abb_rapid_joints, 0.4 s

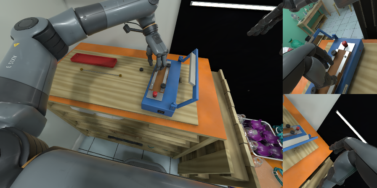R joints 47 92 -10 117 96 -84 28, 522 -303 320, 0 0 -100, 97 26 0, 96, tips 17 -13 122, 29 106 123, 6 107 125, -18 107 121. L joints 89 47 -68 82 132 -87 -76, 546 35 152, 1 -1 -100, 65 76 0, 29, tips 16 -24 123, 26 -70 125, 6 -69 125, -13 -41 67. Torso joints 594. Base. Camera 123 15 481, 59 12 -80, 19 -98 0
T_ROB_R: MoveAbsJ [46.9,92.2,-9.9,117.5,95.6,-84.4,27.8], vmax, fine, tool0;
T_ROB_R: g_MoveTo 96.0;
T_ROB_R: Set_thumb [16.9,-12.8,121.9];
T_ROB_R: Set_index [29.1,106.0,123.5];
T_ROB_R: Set_middle [5.6,107.0,124.6];
T_ROB_R: Set_ring [-18.0,106.9,121.1];
T_ROB_L: MoveAbsJ [88.7,47.3,-68.2,81.7,132.1,-87.4,-75.9], vmax, fine, tool0;
T_ROB_L: g_MoveTo 29.3;
T_ROB_L: Set_thumb [16.4,-23.7,123.5];
T_ROB_L: Set_index [25.6,-69.8,125.2];
T_ROB_L: Set_middle [5.6,-69.1,124.5];
T_ROB_L: Set_ring [-13.1,-40.6,66.8];
Set_torso [594.2];
Set_base [0.0,0.0,0.0];

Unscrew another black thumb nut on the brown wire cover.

T_ROB_R: MoveAbsJ [46.9,92.1,-10.0,117.6,95.6,-84.4,27.9], vmax, fine, tool0;
T_ROB_R: Set_thumb [16.8,-12.7,121.9];
T_ROB_R: Set_index [29.1,105.9,123.5];
T_ROB_R: Set_ring [-18.0,106.8,121.1];
T_ROB_L: MoveAbsJ [90.8,37.3,-67.9,83.2,133.0,-99.4,-91.8], vmax, fine, tool0;
T_ROB_L: g_MoveTo 29.8;
T_ROB_L: Set_thumb [16.6,-23.8,123.5];
T_ROB_L: Set_index [25.3,-70.3,125.2];
T_ROB_L: Set_middle [5.6,-69.7,124.5];
T_ROB_L: Set_ring [-13.3,-40.6,66.9];
